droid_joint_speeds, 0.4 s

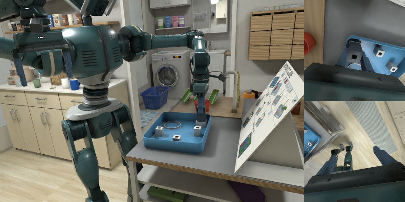R joints 135 65 -110 114 -65 102 -132, 369 -299 318, 0 0 -100, 0 -100 0, 110. L joints 90 54 -102 103 -93 78 -101, 455 257 82, 0 0 -100, 50 -87 0, 36. Torso joints 464. Base. Camera 1027 -459 423, -75 59 -31, 64 77 -8

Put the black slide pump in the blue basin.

[0.00, 0.00, 0.00, 0.00, 0.00, 0.00, 0.00, 0.00, -0.04, -0.01, -0.01, -0.02, -0.03, -0.04, 0.00, 1.00, 0.000, 0.000, 0.000, 0.000]
